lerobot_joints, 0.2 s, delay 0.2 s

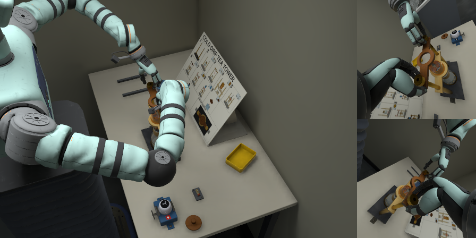R joints 63 39 -67 97 105 -63 -10, 417 -6 1053, 0 0 -100, 1 100 0, 31, tips 12 17 105, 18 61 105, 3 60 106. L joints 55 65 -67 118 77 -54 34, 415 148 1053, -1 2 -100, -64 77 3, 31, tips 12 -17 105, 18 -62 105, 3 -61 105. Torso joints 413. Base. Camera 172 -863 2012, 22 63 -75, 94 -35 -1
{"right_j1.pos": 62.5, "right_j2.pos": 38.7, "right_j3.pos": -67.0, "right_j4.pos": 96.6, "right_j5.pos": 104.5, "right_j6.pos": -63.2, "right_j7.pos": -10.3, "right_grip.pos": 38, "right_thumb_x.pos": 12.1, "right_thumb_y.pos": 17.3, "right_thumb_z.pos": 104.8, "right_index_x.pos": 17.9, "right_index_y.pos": 60.5, "right_index_z.pos": 105.3, "right_middle_x.pos": 3.0, "right_middle_y.pos": 60.5, "right_middle_z.pos": 105.5, "left_j1.pos": 54.5, "left_j2.pos": 64.5, "left_j3.pos": -67.4, "left_j4.pos": 117.9, "left_j5.pos": 77.2, "left_j6.pos": -54.4, "left_j7.pos": 33.8, "left_grip.pos": 39, "left_thumb_x.pos": 12.1, "left_thumb_y.pos": -17.4, "left_thumb_z.pos": 104.6, "left_index_x.pos": 17.7, "left_index_y.pos": -61.5, "left_index_z.pos": 105.4, "left_middle_x.pos": 3.0, "left_middle_y.pos": -61.0, "left_middle_z.pos": 104.9, "t1.pos": 413.3, "forward.pos": 0.0, "left.pos": 0.0, "turn_left.pos": 0.0}

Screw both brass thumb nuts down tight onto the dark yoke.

{"right_j1.pos": 68.0, "right_j2.pos": 26.5, "right_j3.pos": -65.7, "right_j4.pos": 72.9, "right_j5.pos": 138.0, "right_j6.pos": -97.1, "right_j7.pos": -53.2, "right_grip.pos": 39, "right_thumb_x.pos": 12.2, "right_thumb_y.pos": 17.0, "right_thumb_z.pos": 104.8, "right_index_x.pos": 17.9, "right_index_y.pos": 61.1, "right_index_z.pos": 105.3, "right_middle_x.pos": 3.0, "right_middle_y.pos": 61.4, "right_middle_z.pos": 105.4, "left_j1.pos": 52.6, "left_j2.pos": 55.2, "left_j3.pos": -65.9, "left_j4.pos": 125.2, "left_j5.pos": 61.7, "left_j6.pos": -94.9, "left_j7.pos": 106.2, "left_grip.pos": 39, "left_thumb_x.pos": 11.8, "left_thumb_y.pos": -17.7, "left_thumb_z.pos": 104.5, "left_index_x.pos": 17.6, "left_index_y.pos": -61.0, "left_index_z.pos": 105.4, "left_middle_x.pos": 3.3, "left_middle_y.pos": -60.7, "left_middle_z.pos": 104.9, "t1.pos": 413.3, "forward.pos": -0.1, "left.pos": 0.0, "turn_left.pos": 0.0}
